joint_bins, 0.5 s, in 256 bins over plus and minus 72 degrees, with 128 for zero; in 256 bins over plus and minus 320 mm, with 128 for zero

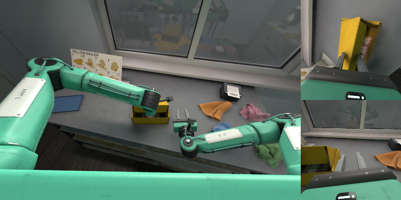R joints 58 43 -112 130 -35 -98 97, 497 -170 138, 98 -5 -18, -2 -99 17, 34. L joints 87 19 -107 116 48 -82 17, 528 7 147, 52 0 -86, -86 -3 -52, 38. Torso joints 711. Base. Head 1 50. Camera 131 0 677, 64 1 -77, 2 -100 0

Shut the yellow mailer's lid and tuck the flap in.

146 155 116 123 138 153 100 79 125 129 130 125 142 133 122 168 128 128 128 128 128 128
